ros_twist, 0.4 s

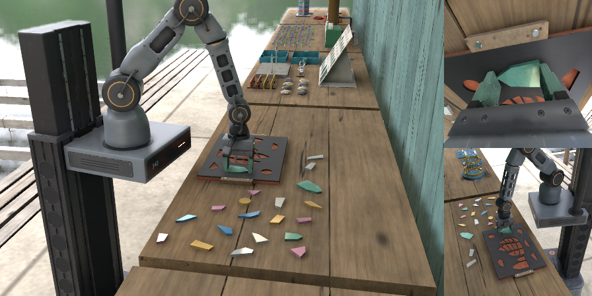R 369 149 852, -1 0 -100, -98 -20 1, 67. Base. Camera 884 -1187 1506, -36 85 -38, 92 39 -2

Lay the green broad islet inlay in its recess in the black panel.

twist: {linear: {x: 0.000, y: 0.000, z: -0.005}, angular: {x: 0.00, y: 0.00, z: -0.01}}
gripper: {position: 0.060}
cmd_vel: {linear: {x: 0.000, y: 0.000}, angular: {z: 0.000}}
